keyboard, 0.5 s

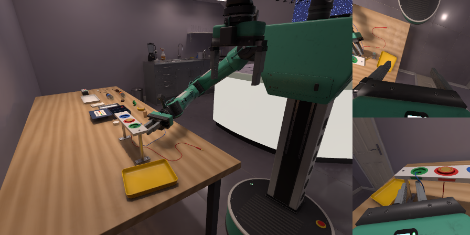R -133 323 665, -56 15 -82, -82 1 57, 24. L 143 79 461, 0 100 0, 63 0 -77, 110. Camera 432, -1 37 93, 100 3 0

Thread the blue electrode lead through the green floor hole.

R> a9 w10 L> s1
